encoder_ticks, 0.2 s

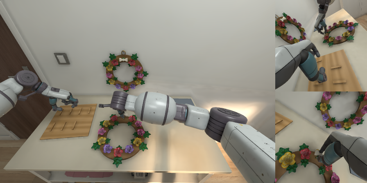R joints 84 20 -82 99 28 -87 81, 713 98 73, -1 0 -100, 100 -6 -1, 3, tips 21 42 153, 24 75 155, 8 54 90. L joints 68 65 -45 86 104 -72 -60, 694 439 143, 0 0 -100, -35 94 0, 31, tips 24 -23 135, 24 -93 136, 8 -55 93. Torso joints 491. Base. Head 0 38. Camera 195 0 670, 79 0 -62, 0 -100 0
3004,2271,1120,3180,2368,1060,2965,3,21,42,153,24,75,155,8,54,90,2817,2782,1532,3032,3228,1229,1369,31,24,-23,135,24,-93,136,8,-55,93,491,0,0,2048,2048,2481

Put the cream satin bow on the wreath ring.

2993,2270,1119,3170,2358,1071,2971,1,21,43,152,24,74,155,8,54,91,2817,2782,1532,3032,3228,1228,1369,30,24,-23,135,24,-93,136,8,-55,93,491,0,0,2048,2048,2481
